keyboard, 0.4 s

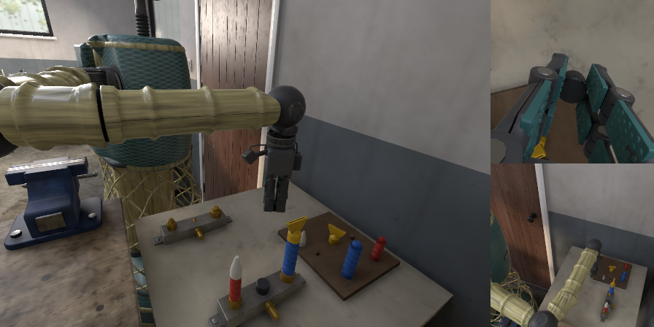R 89 321 488, 1 100 -1, 5 1 100, 21. Base. Camera 434, 2 41 91, 100 -5 0

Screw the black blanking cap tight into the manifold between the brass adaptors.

> a95 f4 w8 q12 x21
